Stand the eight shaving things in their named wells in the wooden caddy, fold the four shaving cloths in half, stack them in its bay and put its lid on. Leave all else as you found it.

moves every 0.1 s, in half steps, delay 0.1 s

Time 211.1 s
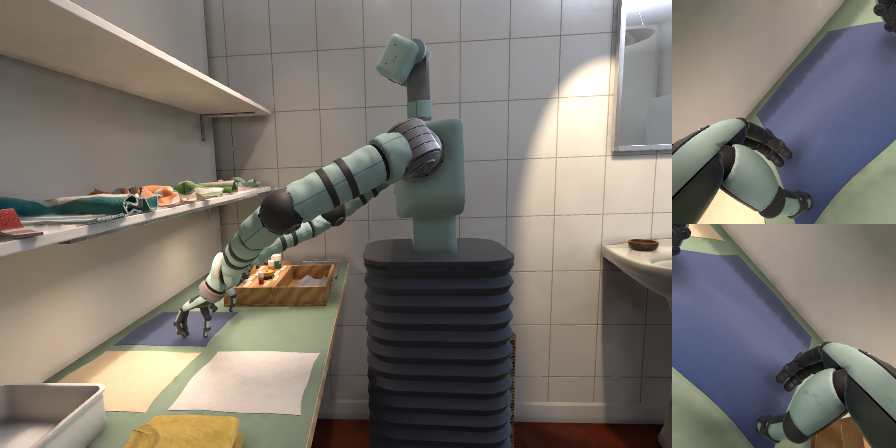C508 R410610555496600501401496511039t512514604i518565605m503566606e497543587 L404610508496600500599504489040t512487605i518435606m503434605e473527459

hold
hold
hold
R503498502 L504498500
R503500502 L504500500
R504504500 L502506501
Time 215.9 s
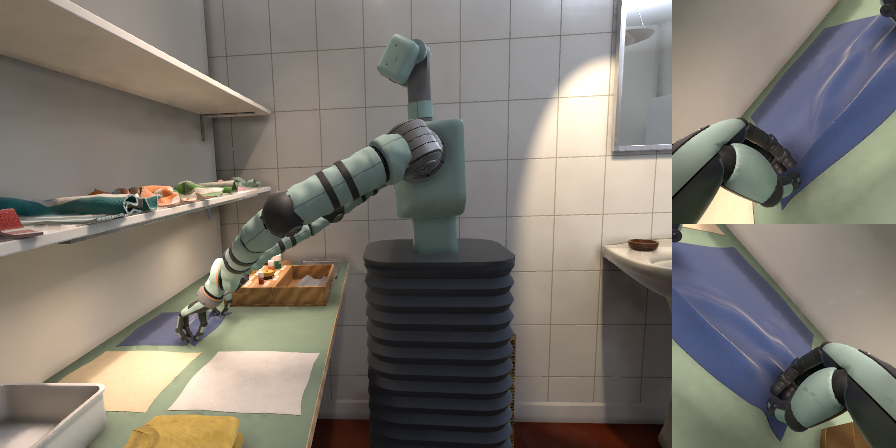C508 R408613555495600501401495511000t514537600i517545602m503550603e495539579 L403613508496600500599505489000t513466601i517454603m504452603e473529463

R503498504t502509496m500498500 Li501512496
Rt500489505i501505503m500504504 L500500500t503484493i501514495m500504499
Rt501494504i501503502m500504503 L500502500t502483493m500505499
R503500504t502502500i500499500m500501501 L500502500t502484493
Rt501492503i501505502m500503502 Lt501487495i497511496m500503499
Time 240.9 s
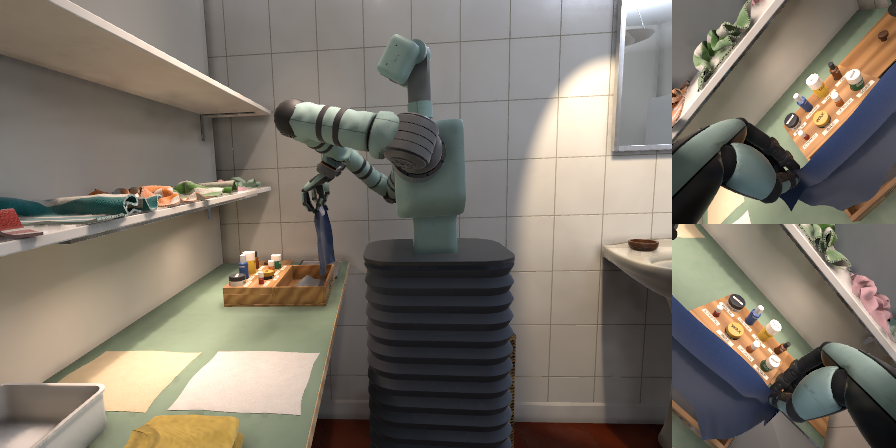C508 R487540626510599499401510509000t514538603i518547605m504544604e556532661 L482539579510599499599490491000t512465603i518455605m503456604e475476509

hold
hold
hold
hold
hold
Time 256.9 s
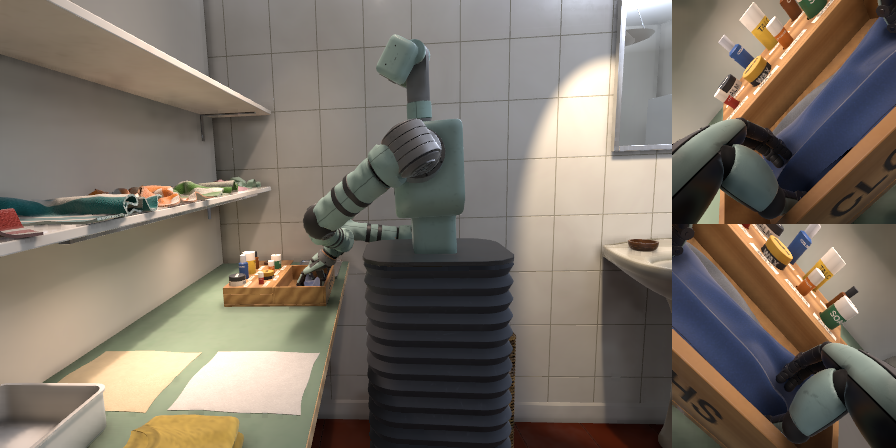C508 R481609631499600500400499509040t513513605i518565605m503565605e578568623 L476608584499600500600501491039t512486604i518435605m503435605e490540512

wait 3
L503496499501500498500
R506496497500498500500
R506496497501498498500 L504496497499500497500
R505496498501500498500 L504496497499500497500
R504494497 L501496498500500496500
R504494497499500497500
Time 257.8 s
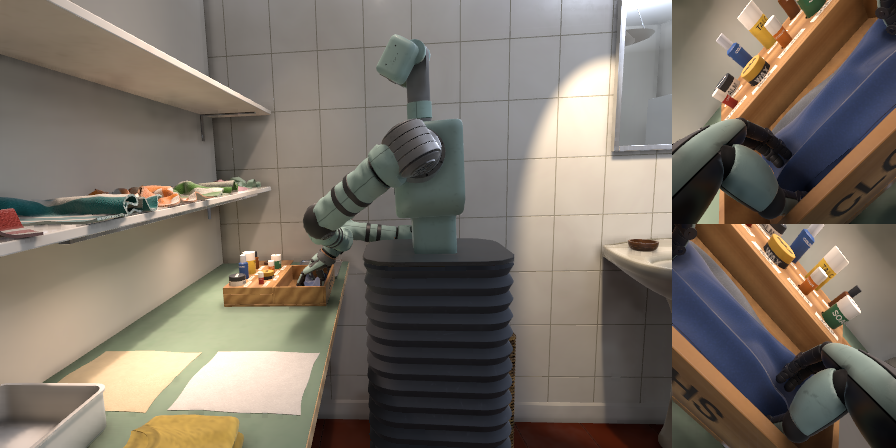C508 R481609631502600500400502509040t513512605i518565605m503565605e577568623 L476608584501600500600499491039t512486604i518435605m503435605e490540512

Rt500496499 L502496497499500497500
R503494499499500497500 L502496497500500496500
R501494498499500497500
R501494498499500497500 L501496498499500497500
R501494498502500497500t500498500 L501496498500500496500
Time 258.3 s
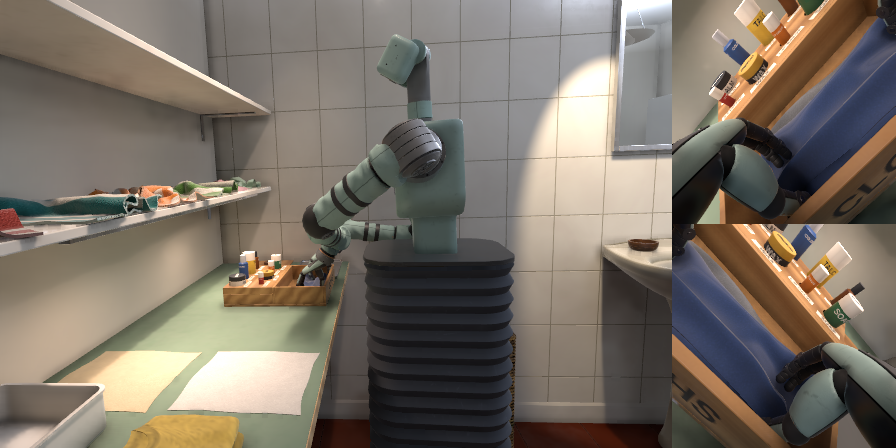C508 R481608631505600499401505509041t513511604i518565605m503565605e575568624 L476608584505600500599495491039t512486604i518435605m503435605e489540511

R501496498502500497500 L501496498500500496500
R501496498499500497500 L501496498500500496500
R501496498499500497500t500500501
R498496499500500496500 L501498498499500497500
R498496499500500496500t500501501 L500498496500500496500
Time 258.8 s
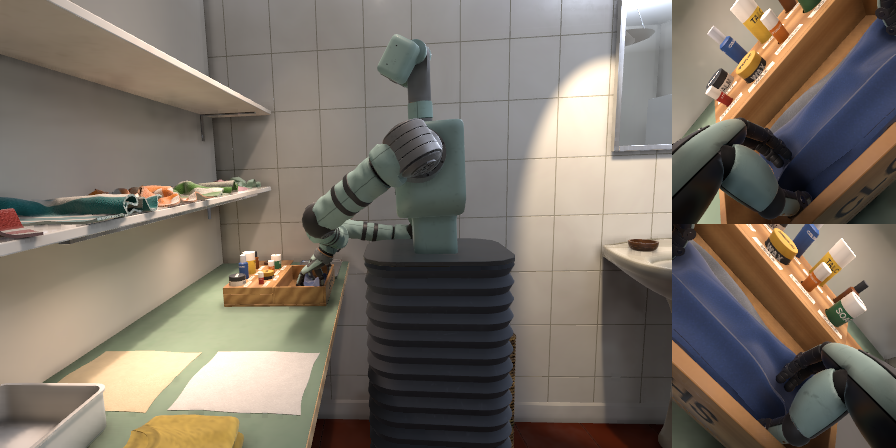C508 R481608631508600499401508509042t513510604i518565605m503565605e574568625 L476608585508600499599492491039t512486604i518435605m503435605e489540511

R499496497499500497500t500502500 L499496497500500496500
R499496497499500497500t500503500 L501496498499500497500
R501496498500500496500 L501496498499500497500
R501496498 L501496498499500497500
R501496498499500497500 L501496498499500497500
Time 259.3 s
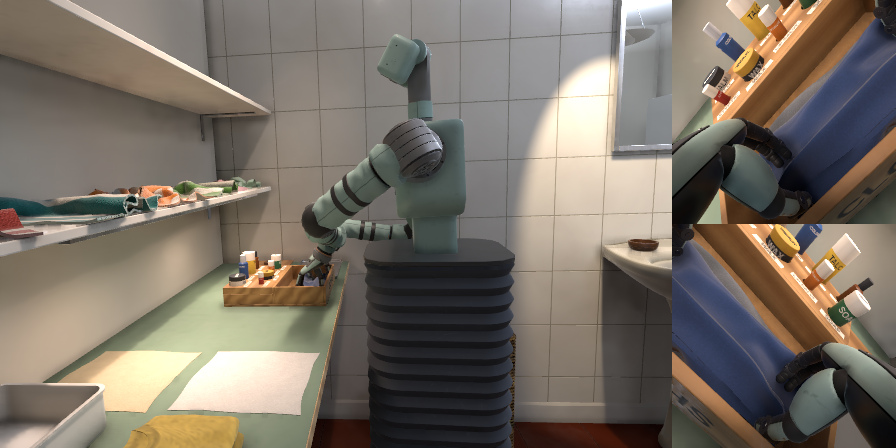C508 R481608631512599499401512509040t513513605i518565605m503565605e571568626 L476608584512599499599488491039t512486604i518435605m503435605e488539511

R501496498
L502498497501500498500
R499496497501500498500
hold
R501496498
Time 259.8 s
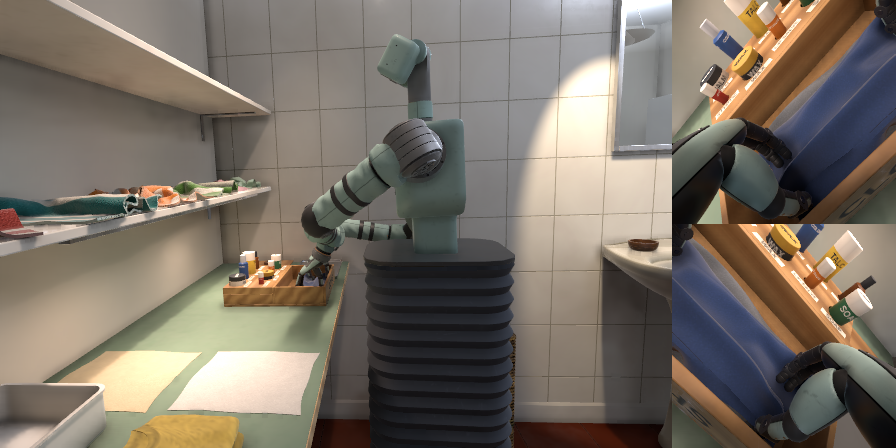C508 R481608631514599499401514509039t513513605i518565605m503565605e570568626 L476608584514599499599486491039t512486604i518435605m503435605e488539511

hold
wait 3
R502498497 L501498498
R502500497 L501500498
R503500499
R503500499 L502500497
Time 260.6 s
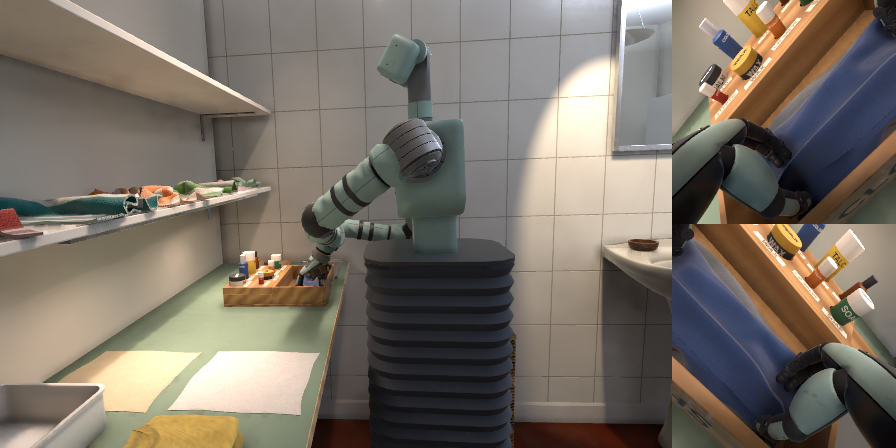C508 R481608631514599499401514509039t513513605i518565605m503565605e570568626 L476608584514599499599486491039t512486604i518435605m503435605e488539511

hold
R499498497 L501498498i500499501
R497498498 L498498499
R496498500 L496500500
R494500499 L494498499
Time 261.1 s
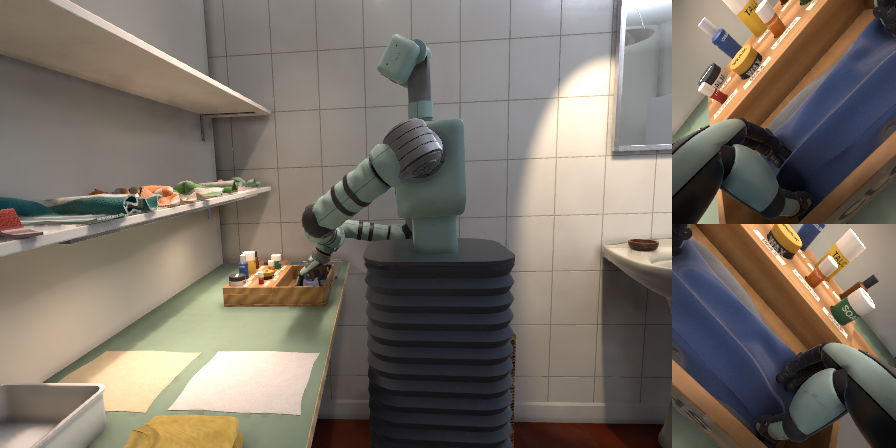C508 R480609631514599499401514509039t513513605i518565605m503565605e570568626 L476609584514599499599486491039t512486604i518435606m503435605e489540511

R494500499 L492498498
R492498498m501502501 L491500500
R491498500 L491500500
R491500500i500501500 L492500498
R492500498m500503501 L492500498
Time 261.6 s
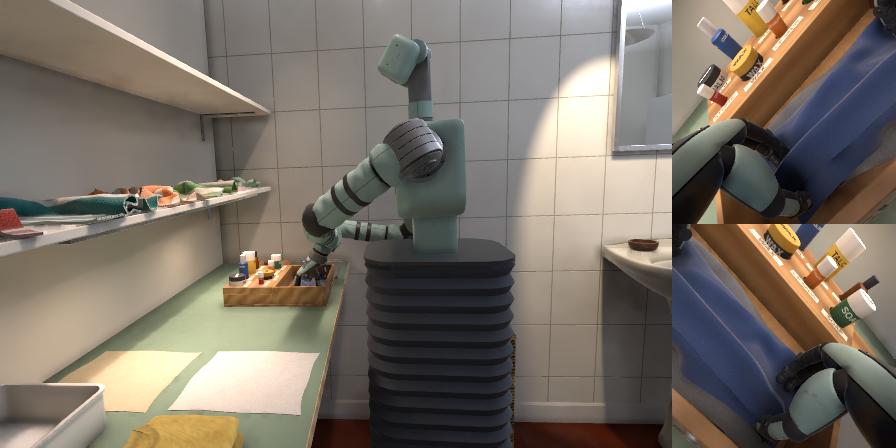C508 R478609631514599499401514509038t513513605i518565605m504564605e567568626 L474609585514599499599486491038t512486604i518435606m503435605e489539511

R494500499 L491500500m500499500
R494500499m500504501 L494500499i500498500
R496500500i500502500 L496500500m500498501
Rm500505501 Li500497500
R498500499
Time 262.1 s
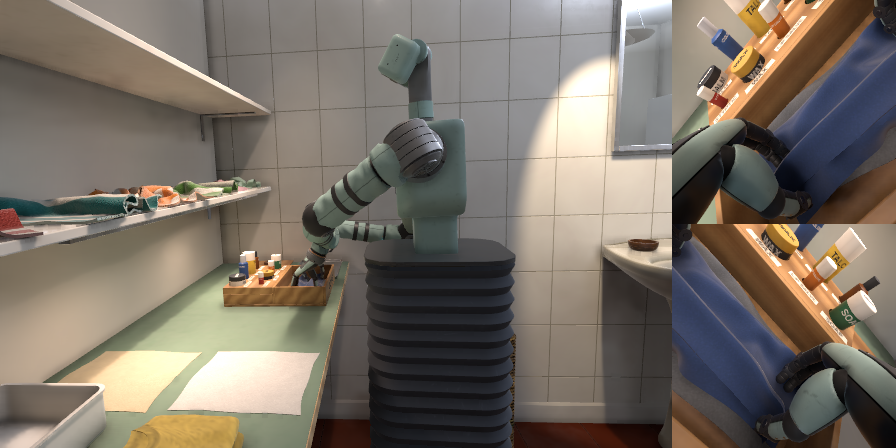C508 R476609631514599499401514509038t513513605i518565605m504564605e565568626 L472609585514599499599486491038t512486604i518436605m503435605e489539512

Rm499505501 Li500496500
Rm499505501 Lm501498501
R501500498500500500500m499505501 Lm501497501
L499500497i501497500
R500498500m500505501 L499498497
R500494500500500500500 L498494499500500500500m500497500
R498490499501500503500 L498490499501500503500i500498500
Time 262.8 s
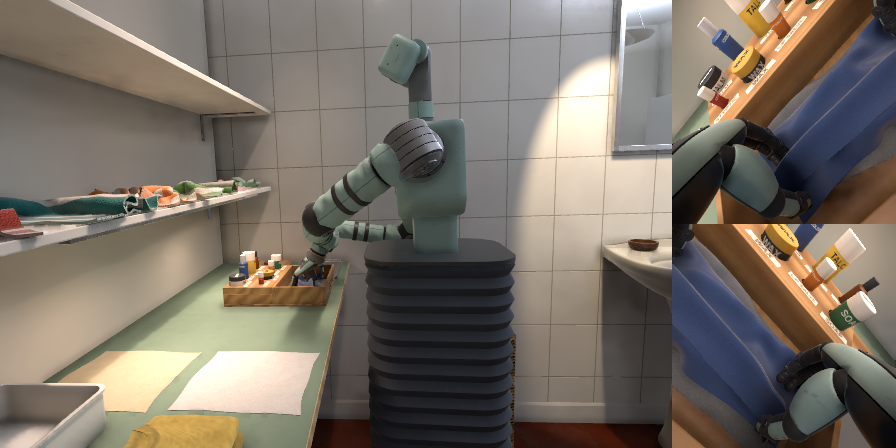C508 R476609631514599499401514509040t513513605i518566605m503566605e565568626 L472609585514599499599486491039t512486604i518434605m504435605e488539512

R498486499i500499500 L498486499
R501482498501500503500m500501500 L499482497501500503500i499501500m499501500
R501482498500500504500m500497500 L499482497500500504500t501497500i499502500
R499484497500500504500t500501500i500498500m500498499 L499486497500500504500t500499500i500501500
R499488497502500505500t500502499i500499500 L499490497502500505500t500497500i500502500m500501500
